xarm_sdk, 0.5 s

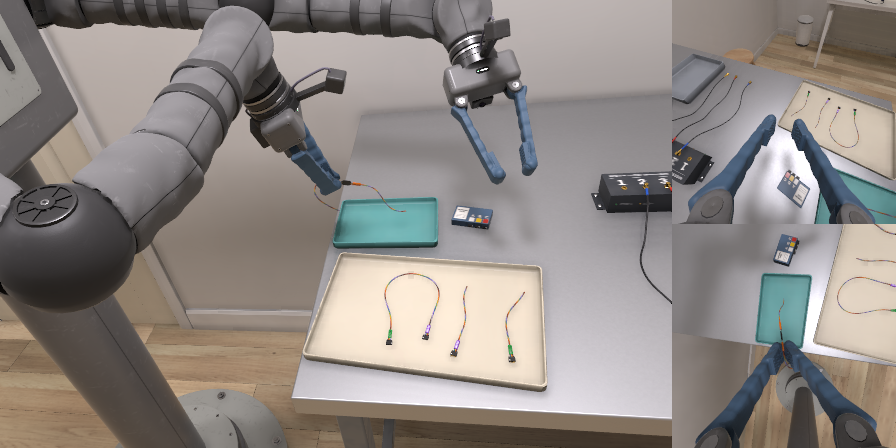R 517 64 117, 29 19 -94, 22 -97 -13, 1. L 781 27 143, 23 -75 -62, -97 -20 -12, 26. Camera 663 -581 548, -18 77 -61, 98 10 -15
right.set_servo_cartesian([516.8, 63.8, 116.5, -172.4, -18.9, 10.5])
right.set_gripper_position(9)
left.set_servo_cartesian([780.9, 26.9, 143.4, -169.4, -51.1, -86.8])
left.set_gripper_position(178)

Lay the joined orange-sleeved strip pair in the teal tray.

right.set_servo_cartesian([528.1, 74.0, 90.0, -172.4, -18.8, 10.6])
right.set_gripper_position(0)
left.set_servo_cartesian([781.3, 26.9, 143.0, -173.2, -53.1, -75.7])
left.set_gripper_position(182)
